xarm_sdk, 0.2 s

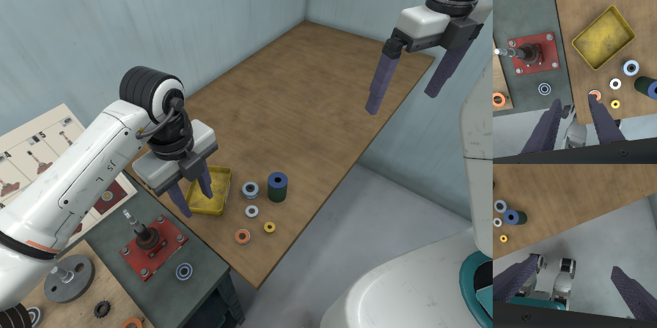R 409 -161 316, 0 0 -100, 0 -100 0, 128. L 396 282 202, 0 -1 -100, 50 -87 0, 46. Base. Camera 95 249 658, 61 -16 -78, -31 -95 -6
right.set_servo_cartesian([409.5, -161.0, 316.5, -179.9, 0.0, 0.0])
right.set_gripper_position(850)
left.set_servo_cartesian([396.2, 281.9, 201.5, 179.8, 0.3, 29.7])
left.set_gripper_position(305)
base.move(0.0, 0.0, 0.0)

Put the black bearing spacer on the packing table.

right.set_servo_cartesian([409.6, -161.0, 316.5, -179.9, 0.0, 0.0])
left.set_servo_cartesian([408.2, 328.3, 223.2, 180.2, 0.0, 29.8])
base.move(-0.1, 0.0, 0.0)
